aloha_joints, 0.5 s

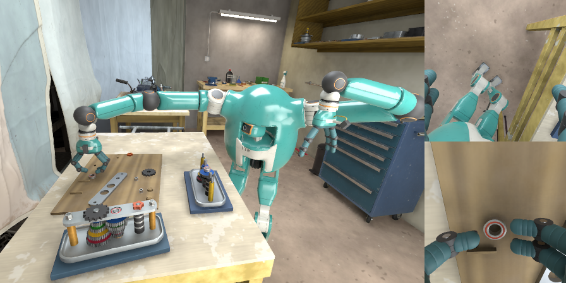R joints 84 82 -61 49 95 -85 -130, 552 -597 31, 1 0 -100, -47 88 0, 30, tips 0 -25 130, 12 23 131, -12 23 131. L joints 115 89 -56 131 -62 100 26, 358 231 218, 0 0 -100, 69 -73 0, 126, tips 0 75 145, 12 -74 147, -12 -74 147. Torso joints 385. Base. Camera 1170 75 503, -90 -26 -36, -30 95 7
[2.003, 1.554, -0.979, 2.283, -1.082, 1.750, 0.460, 1.00, 0.000, 0.075, 0.145, 0.012, -0.074, 0.147, -0.012, -0.074, 0.147, 1.475, 1.426, -1.070, 0.858, 1.666, -1.476, -2.270, 0.24, 0.000, -0.025, 0.130, 0.012, 0.023, 0.131, -0.012, 0.023, 0.131, 0.385, 0.000, 0.000, 0.000]

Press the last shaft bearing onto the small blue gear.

[2.003, 1.554, -0.979, 2.283, -1.081, 1.750, 0.461, 1.00, 0.000, 0.075, 0.145, 0.012, -0.074, 0.147, -0.012, -0.074, 0.147, 1.457, 1.397, -1.068, 0.830, 1.661, -1.453, -2.278, 0.24, 0.000, -0.024, 0.130, 0.012, 0.023, 0.131, -0.012, 0.023, 0.131, 0.385, 0.000, 0.000, 0.000]
